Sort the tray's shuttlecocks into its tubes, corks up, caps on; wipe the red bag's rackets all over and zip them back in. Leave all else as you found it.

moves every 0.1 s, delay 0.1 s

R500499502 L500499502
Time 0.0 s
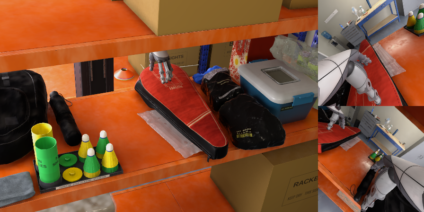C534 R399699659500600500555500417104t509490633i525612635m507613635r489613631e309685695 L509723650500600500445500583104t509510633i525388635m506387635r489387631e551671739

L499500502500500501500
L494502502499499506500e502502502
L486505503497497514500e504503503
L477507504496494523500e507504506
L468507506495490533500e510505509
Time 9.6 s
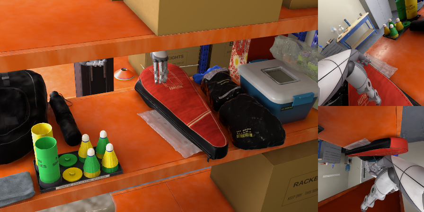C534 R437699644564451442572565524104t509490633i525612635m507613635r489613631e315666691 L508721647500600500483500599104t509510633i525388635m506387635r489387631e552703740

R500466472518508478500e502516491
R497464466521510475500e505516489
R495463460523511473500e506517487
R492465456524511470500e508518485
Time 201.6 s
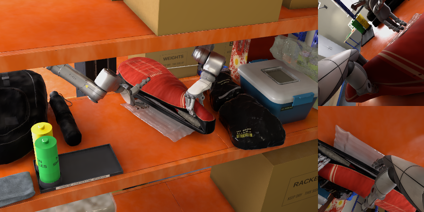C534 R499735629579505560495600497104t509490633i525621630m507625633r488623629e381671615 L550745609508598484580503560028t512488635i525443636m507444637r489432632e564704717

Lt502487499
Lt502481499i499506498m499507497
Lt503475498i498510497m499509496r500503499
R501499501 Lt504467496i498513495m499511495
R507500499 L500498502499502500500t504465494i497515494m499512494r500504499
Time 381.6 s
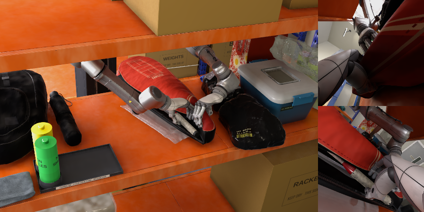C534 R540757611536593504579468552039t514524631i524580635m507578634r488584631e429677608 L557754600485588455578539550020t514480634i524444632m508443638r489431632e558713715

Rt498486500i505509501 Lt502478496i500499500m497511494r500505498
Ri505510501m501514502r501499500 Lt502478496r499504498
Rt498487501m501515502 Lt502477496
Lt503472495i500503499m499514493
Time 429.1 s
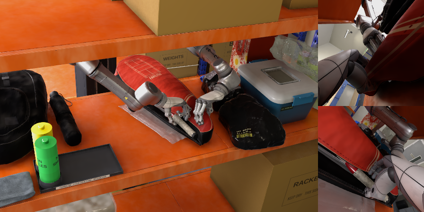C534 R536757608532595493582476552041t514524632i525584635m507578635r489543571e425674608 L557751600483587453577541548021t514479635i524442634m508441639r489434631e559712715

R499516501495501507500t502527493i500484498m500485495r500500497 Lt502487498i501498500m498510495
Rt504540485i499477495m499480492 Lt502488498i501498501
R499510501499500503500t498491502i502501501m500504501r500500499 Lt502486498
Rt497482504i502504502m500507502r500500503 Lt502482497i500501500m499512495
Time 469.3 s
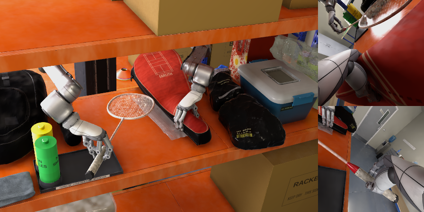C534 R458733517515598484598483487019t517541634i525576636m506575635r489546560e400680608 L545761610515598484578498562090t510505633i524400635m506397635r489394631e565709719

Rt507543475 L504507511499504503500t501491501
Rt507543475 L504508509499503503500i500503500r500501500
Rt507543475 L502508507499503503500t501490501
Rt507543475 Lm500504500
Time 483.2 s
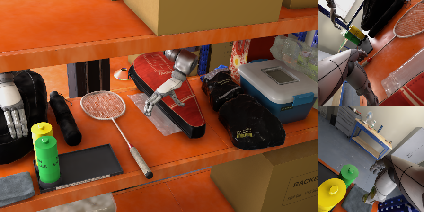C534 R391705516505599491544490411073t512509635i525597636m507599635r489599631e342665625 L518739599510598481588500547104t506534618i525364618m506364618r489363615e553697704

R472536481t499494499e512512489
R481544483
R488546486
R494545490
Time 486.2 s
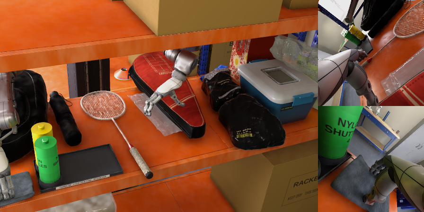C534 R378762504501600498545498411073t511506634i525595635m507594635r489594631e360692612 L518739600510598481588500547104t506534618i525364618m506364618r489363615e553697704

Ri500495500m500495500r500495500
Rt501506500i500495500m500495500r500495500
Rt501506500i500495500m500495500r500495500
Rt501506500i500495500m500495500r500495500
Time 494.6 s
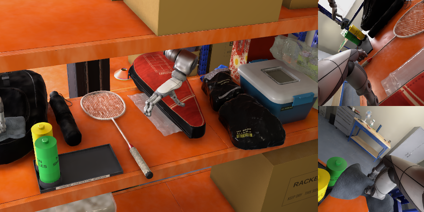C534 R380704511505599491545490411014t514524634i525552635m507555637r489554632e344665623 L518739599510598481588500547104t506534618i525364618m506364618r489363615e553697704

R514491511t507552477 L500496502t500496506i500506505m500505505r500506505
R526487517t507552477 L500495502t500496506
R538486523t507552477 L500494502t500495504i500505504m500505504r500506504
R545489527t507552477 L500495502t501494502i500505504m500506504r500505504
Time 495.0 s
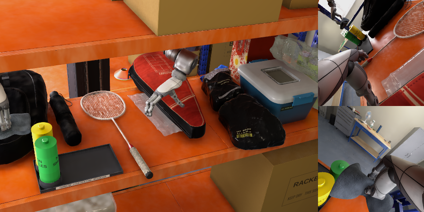C534 R385701514505599490545489411014t514524634i525552635m507555637r489554632e343664624 L518738599510598481588500547104t506530624i525369623m506368623r489368619e553697704

R549494527t507552477 Li500505504m500506504r500505504
R550498526t507552477e508497496 Li500505504m500505504r500505504
R551499526t507552477 Lt500500501i500506504m500505504r500505504
R550498528t507552477 Lt500500499i500506504m500505504r500505503
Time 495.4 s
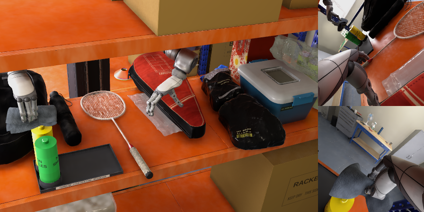C534 R406699524504599490545489411014t514524634i525552635m507555637r489554632e343662625 L518737599510598481588500547104t507524626i525375627m506374627r489374624e553696704

R548500530501497499500t507552477 L500498502t500498500i500507504m500505503r500506503
R543501532501493500500t507552477 Lt501496501i500506504m500506503r500506503
R534503535502488500500t507552477 Lt501495502i500507504m500506503
R526505537503484500500t507552477 Li500507503m500505503r500504503
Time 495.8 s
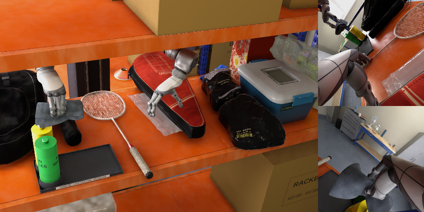C534 R426699535505599491549490413014t514524634i525552635m507555637r489554632e346663622 L518737599510598481588500547104t507522627i524382632m506381632r489381628e553696704

R517506536504482500500t507552477 Lt500497502i500507502m500505503r499504502
R511505533504481500500t507552477 Lt501495503m500505502r499505502
R508506532504480500500t507552477 Lt501494503i500505500m500505500r500505501
R507506531504480500500t507552477 Lt501493504i500504500m500505500r500504500
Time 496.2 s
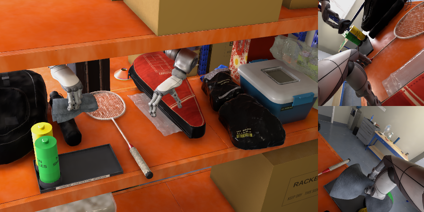C534 R435702549506600497568494427013t514524634i525552635m507554637r489554632e345662623 L518737599510598481588500547104t508517629i524391636m506388636r488387631e553696704

R508506531504480500500t507552477 Lt501495503i500504500m500504500r500505500
R508506531503481500500t507552477 Lt501495502i501504500m500505500r500505500
R509506532503480501500t507552477 Lt501495501i501504500m500505500r500505500
R509506532504480501500t507551477e505500497 Lt501495501i500504500m500505500r500505500
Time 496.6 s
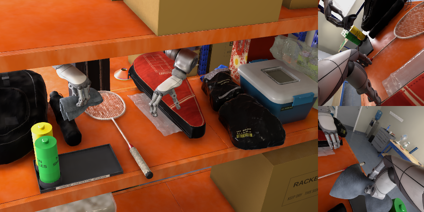C534 R439705562505600503585497448012t514525634i525552635m507554637r489554632e343662625 L518737599510598481588500547099t509510633i525397636m506394635r489393631e553696704

R510507533504480500500t507551477e506501496 Li500504500m500505500r500505500
R511508534504481500500t507551477e508502494 Lt500497500i500504500m500505500r500505500
R512509535504481501500t507551477e511504492 Lt501496500i500504500m500505500r500505500
R514510536503480501500t507551477e513505491 Li500504500m500505500r500505500
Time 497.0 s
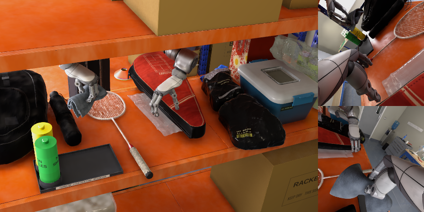C534 R444709575503600509596499472012t514525634i525552635m507554637r489554632e344662624 L518737599510598481588500547087t510505634i525402636m506400635r489399631e553696704

R516510537503480501500t507551477e514506490 Lt501497500i500504500m500505500r500505500
R516511537504481501500t507550477 Lt501496500i500504500m500505500r500505500
R517512539504481501500t507550477 Li500504500m500505500r500505500
R518512539503481501500t507550477 Lt501496500i500504500m501505500r500505500
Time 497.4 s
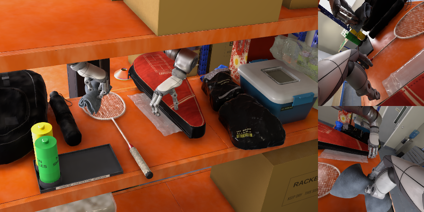C534 R451713590498599513600502499011t514526634i525552635m507554637r489554632e348664621 L518737599510598481588500547077t510500634i525407636m506406635r489406631e553696704

R518512539503480501500t507550477 Lt501496500i500504500m501505500r500505500
R518512539503480501500t507550477 Lt501496500i500504500m500505500r500505500
R518512539503481501500t507550477e527509487 Lt501496500i500505500m500505500r500505500
R518512540503481501500t507550477e529509487 Lt501496500i500505500m500505500r500505500
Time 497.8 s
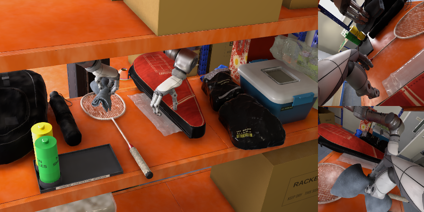C534 R459719605493598516596503527011t515526634i525552635m507554637r489553632e356667616 L518737599510598481588500547066t511495634i525412636m507413635r489412631e553696704

R518512539503481501500t507550477e531511487 Lt501495500i500505500m500505500r500505500
R518512539503481501500t507550477 Lt501495500i500506500m500505500r500505500
R518512540503480501500t507550477 Lt501495500i500506500m500505500r500505500
R518512540503480501500t507550477 Lt501495500i500506500m500505500r500505500
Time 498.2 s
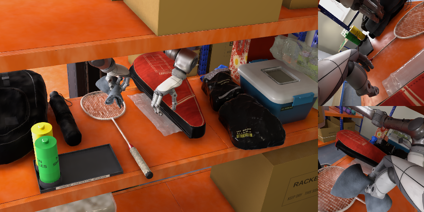C534 R467725621487598517586502551011t515526634i525552635m507554637r489553632e367671610 L518737599510598481588500547054t512489634i525418636m507419635r489418631e553696704

R517512539503481501500t507550477 Lt501494500i500506500m500505500r500505500
R516512537503482501500t507550477e539513493 Lt501494500i500506500m500505500r500505500
R514509531502485500500t507549477 Lt501495500i500506500m500505500r500505500
R510506522502490500500t507549477 Lt501495500i500506500m500505500r500505500
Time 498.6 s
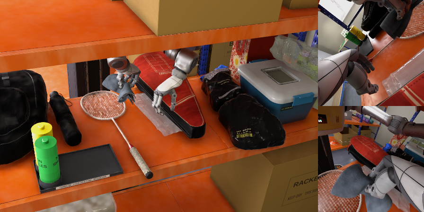C534 R474730637481597517569501573010t515527634i525552635m507554637r489553632e382677606 L518737599510598481588500547040t513483634i525426636m507425635r489425631e553696704

R504502512501495500500t507549477 Lt501495500i500506500m500505500r500505500
Rt507549477 Lt501495500i500506500m500505500r500505500
Rt507549477 Lt501495500i500506500m500505500r500505500
R500499501500498500500t507549477 Lt501495500i500507500m500505500r500505500
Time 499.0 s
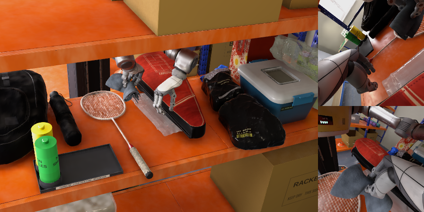C534 R477732642479596516562500578010t515527634i525552635m507554637r489553632e388679605 L518737599510598481588500547028t514477634i525434636m507432635r489431631e553696704

Rt507549477 Lt501495501i500507500m500505500r500505500
Rt507549477 Lt501495500i500507499m500505500r500505500
Rt507549477 Lt501494500i500506499m500505500r500505500
Rt507549477 Lt501493500m500506500r500505500
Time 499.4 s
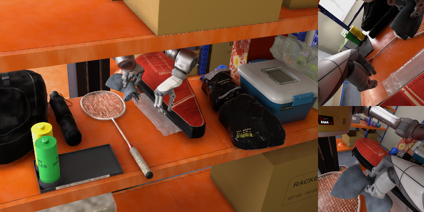C534 R477732642479596516561500579010t515527634i525552635m507554637r489553632e388679605 L518737599510598481588500547014t515471635i525442636m507438636r489437631e553696704

R499500501t507549477 Li500501500m500506500r500505500
Rt507549477 Lt501495500r500504500
R500500501t507549477 Lt501494500r500503500
Rt507549477 Lt501494500
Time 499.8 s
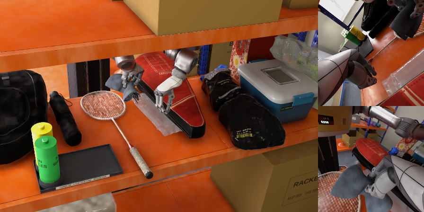C534 R477732642479596516561500579010t515527634i525552635m507554637r489553632e388679605 L518737599510598481588500547002t516464635i525445635m507445636r489443631e553696704

Rt507549477 Lt501494500
Rt507549477 Lt501494500
Rt507549477 Lt501492498i499504499m500502499 B500506492
Rt507549477 Lt502478491i497513495m499506497 B501517475
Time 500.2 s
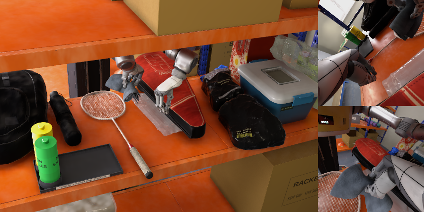C534 R477732642479596516561500579010t515527634i525552635m507554637r489553632e388679605 L518737599510598481588500547000t517457635i525445635m507445636r489445631e553696704

Rt507549477 Lt503474488i496515493m499508496 B503530457
R502498503500499500500t507549477 Lt502480491i497512494m500505497 B505537446
Rt507549477 Lt502489495i498508496m500502498 B505539445
Rt507549477 Lt500498498i500504498m500499500 B504534452
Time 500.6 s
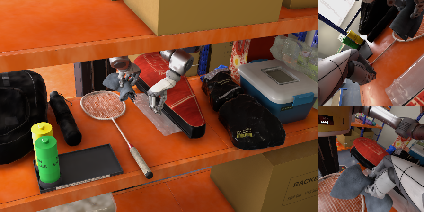C534 R473732643481596518569500572010t515527634i525552635m507554637r489553632e382679616 L509737596508598480593500538000t518453633i524444636m506448634r489445631e556696696

Rt507549477 Lt500502500i500502500m500499501 B502522468
Rt507549477
Rt507550477
R497500500500501500500t507550477 Lt500499499
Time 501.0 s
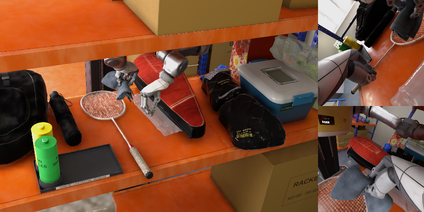C534 R471732645482596520576500565010t515527634i525552635m507555637r489554632e377679627 L503737595506598480596500528000t518455633i526444636m506447635r489445631e558696689

Rt507550477 Li499502499
Rt507549477
Rt507549477
Rt507550477
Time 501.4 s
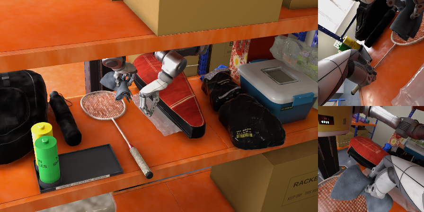C534 R470732644483596520576500565010t515527634i525552635m507555637r489554632e376679626 L502737594506598480596500528000t518456633i525445636m506447635r489445631e558696689

Rt507550477 Lt500498500
Rt507550477
Rt507550477 Lt500497500
Rt507549477
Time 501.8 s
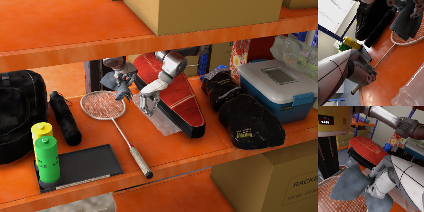C534 R470732644483596520576500565010t515527634i525552635m507555637r489554632e376679626 L502737594506598480596500528000t518456633i525445636m506447635r489445631e558696689

R501506502t507549477 L494502501500498503500
R501515502t507550477 L483506498501495507500
R501525501t507550477 L475509496502493509500
R501531501500501500500t507550477 L472510496502492510500
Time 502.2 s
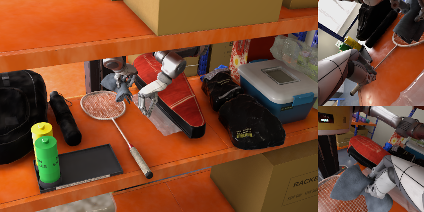C534 R471736644482596520576500565010t515527634i525552635m507555637r489554632e377681626 L498738594502598481595504532000t518455634i525445636m506446635r489445631e557698689

R501529501t507549477 L471512496502492511500
R501521502t507549477 L471511496502492512500
R501511502t507550477 L471512497502492512500
Rt507550477 L472513497502492511500
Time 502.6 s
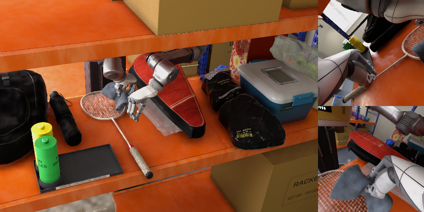C534 R471747644483596521576500565010t515527634i525552635m507555637r489554632e377687626 L486743592489598485589517543000t518455634i525445636m506446635r489445631e552705687

Rt507550477 L477515497502493509500
Rt507549477 L484515498501495507500i499503499e490513499
Rt507549477 L492517500
Rt507550477 L497518501499499502500
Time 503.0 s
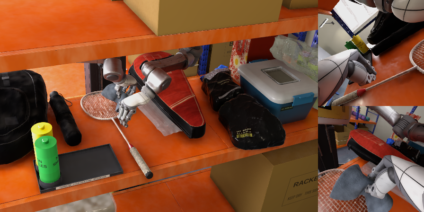C534 R471748644483596521576500565010t515527634i525552635m507555637r489554632e377688626 L475750590477596487581526552000t518455634i525444636m506446635r489445631e547712687

Rt507550477 L499518502
Rt507550477 L501518502
Rt507549477 L501517502
Rt507549477 L500516502
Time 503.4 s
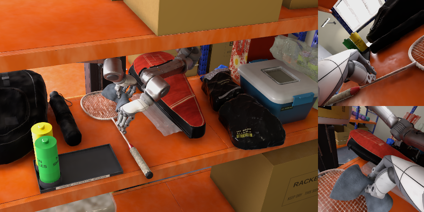C534 R471748644483596520576500565010t515527634i525552635m507555637r489554632e377688626 L474758590476596486580528553000t518455634i525445636m506446635r489445631e546717688

Rt507550477 L500511502
Rt507550477 L501505502t501495498i499506498m500504498r500504500
Rt507550477 Lt500495498m500505498
R501500500t507549477 Lt500495499
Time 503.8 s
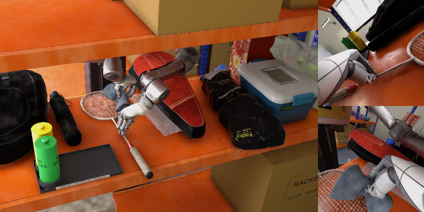C534 R471748644483596520576500565010t515527634i525552635m507555637r489554632e377688626 L474761590475596485580529552000t518454633i525444636m507445636r489446632e545719688

Rt507549477 Lt500495499
Rt507550477
Rt507550477
R501499500t507550477
Rt507549477
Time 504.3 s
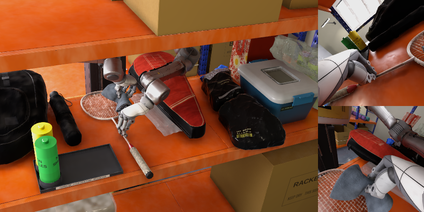C534 R471748644483596520576500565010t515527634i525552635m507555637r489554632e377688626 L474761590475596485580528552000t518454634i525445636m507445636r489449631e545719688

Rt507549477
Rt507550477
Rt507550477
R501503501t507550477
R501512501t507549477e502504499
R500521501t507549477
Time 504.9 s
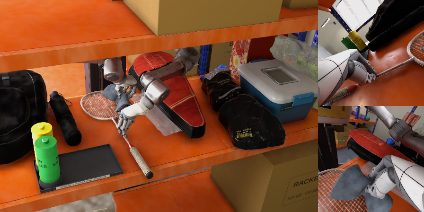C534 R471749644483596520576500565010t515527634i525552635m507555637r489554632e378688626 L474761590475596485580528552000t518454634i525445636m507445636r489449631e545719688

R500525499t507550477
R499523493499502499500t507550477
R496513480497504498500t507550477
R490505467496505497500t507549477r500492496
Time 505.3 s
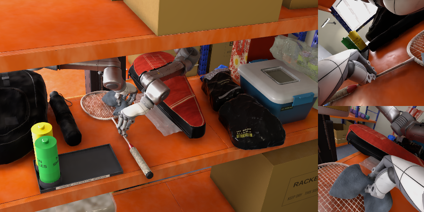C534 R471758642484597520577500564010t515527634i525552635m507554636r489553632e378693626 L474761590475596485580528552000t518454634i525445636m507445636r489449631e545719688

R482505460496505497500t507549477
R475504460496504497500t507549478r500494497e480498506
R467504466497503499500t507550478e478494507
R460505474t507549478
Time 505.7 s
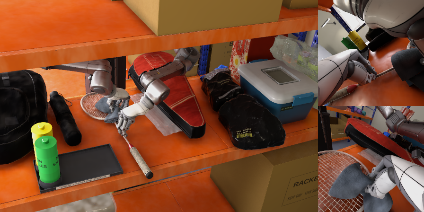C534 R463758627490598515581499559010t515527634i525552635m507554637r489552631e371692628 L474761590475596485580529552000t518454634i525445636m507445636r489449631e545719688

R454505485501499502500t507549478
R452506496503497503500t507549477
R452507508505496504500t507549478
R455507518506494506500t507549478
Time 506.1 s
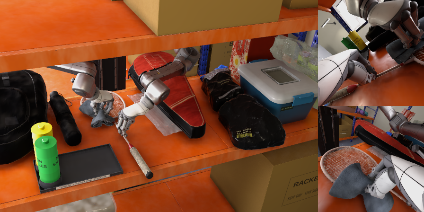C534 R445758623488598516579500561010t515527634i525552635m507554636r489551630e359689633 L474761590475596485580529552000t518454634i525445636m507445636r489449631e545719688

R459507527507493507500t507549478e483495508
R464507534508492508500t507549477e488494507
R469507540508492508500t507549477r500497499
R475507543508492508500t507549477
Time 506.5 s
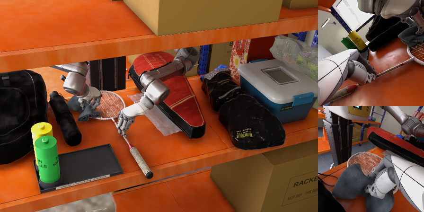C534 R429759635478595522573501569010t515527634i525552635m507554636r489550630e351686638 L474761590475596485580529552000t518454634i525445636m507445636r489449631e545719688

R481507547508492508500t507550477
R488507549508492508500t507550477
R496507550507492508500t507550477
R505506550507492508500t507550477
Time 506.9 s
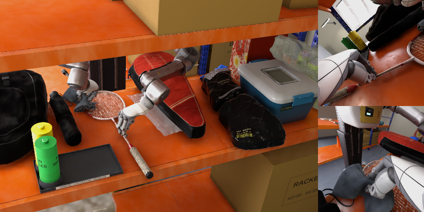C534 R424759653467591527565501576010t515526634i525552635m507553636r489548628e348685640 L474761590475596485580529552000t518454634i525445636m507445636r489449631e545719688

R515506548506493506500t507550477e527516485
R524506544506495504500t507550477
R532505537504497503500t507550477
R538504527503499501500t507550477
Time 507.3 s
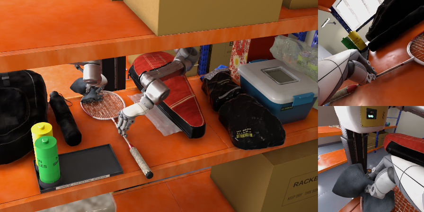C534 R432759671458586529559502581010t515526634i525551635m507552635r489546627e356690634 L474761590475596486580528552000t518454634i525445636m507445636r489449631e545719688

R544504515502501499500t507550477
R546503504500503497500t507550477
R546503492498504495500t507550477e532509491
R543503483497506494500t507550477e526506494
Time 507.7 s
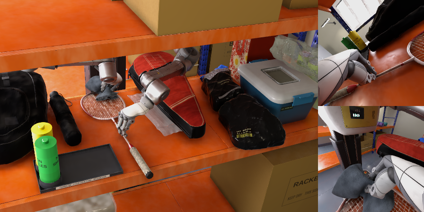C534 R450759675461587529561502579010t515526634i525552635m507553635r489547628e372696628 L474761590475596486580528552000t518454634i525445636m507445636r489449631e545719688

R539502474496507493500t507550477e517503496
R533502467496507493500t507550477e511503498
R528502462495507493500t507550477e506502499
R524502459494508493500t507550477e503500499
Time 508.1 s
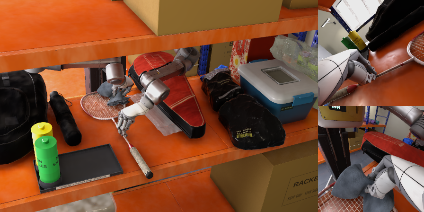C534 R465759662471592526569501573010t515526634i525552635m507553636r489548629e379696626 L474761590476596486580528552000t518454634i525445636m507445636r489449631e545719688

R517502456494508493500t507550477
R510502454494508493500t507550477
R502503453494508494500t507550477
R493502453494507495500t507550477
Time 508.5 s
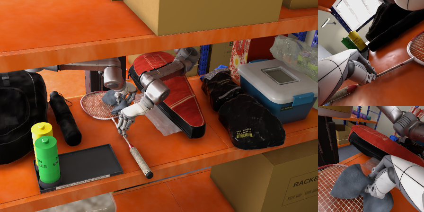C534 R470759643483596520576500564010t515527634i525552635m507554636r489550630e378695626 L474761590475596485580529552000t518454634i525445636m507445636r489449631e545719688

R483503455495506496500t507550477
R477503461496505497500t507550477r500496498e480496506
R477503470t507550477e484495505
R481504479498502500500t507550477
